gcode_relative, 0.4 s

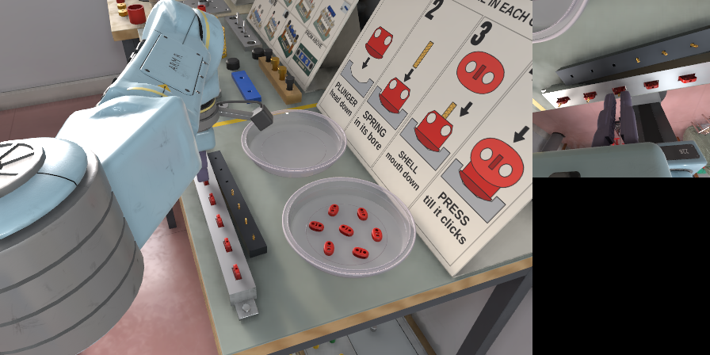R 548 120 47, 0 0 -100, 1 -100 0, 8. Base. Camera 499 -358 445, 22 72 -66, 95 -31 -2

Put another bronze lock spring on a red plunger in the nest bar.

G91 G1 X0.5 Y-0.9 Z6.5 A0.0 B0.0 C0.0 S9.0
